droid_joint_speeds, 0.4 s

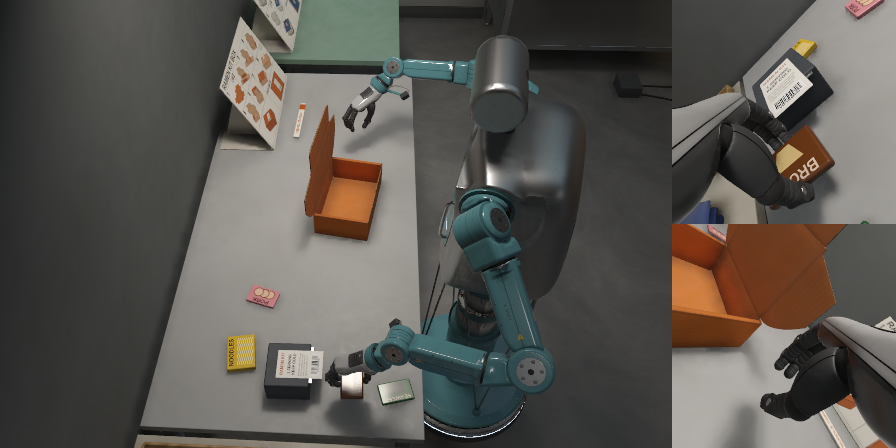R joints 34 59 -31 78 100 -53 -55, 516 -385 124, 12 13 -98, 68 71 18, 32, tips 15 24 125, 21 71 125, 4 71 125. L joints -48 40 32 127 32 -50 28, 272 470 75, 2 1 -100, -95 -31 -2, 51, tips 15 -9 124, 21 -75 125, 4 -75 125. Torso joints 367. Base. Camera 51 1148 1485, 22 -61 -76, -95 -32 -2

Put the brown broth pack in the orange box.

[0.00, 0.00, 0.00, 0.00, 0.00, 0.00, 0.00, 0.66, 0.000, 0.000, 0.000, 0.000, 0.000, 0.000, 0.000, 0.000, 0.000, -0.08, 0.07, 0.22, 0.21, 0.15, -0.20, 0.04, 0.62, 0.000, 0.000, 0.000, 0.000, 0.000, 0.000, 0.000, 0.000, 0.000, 0.000, 0.000, 0.000, 0.000]
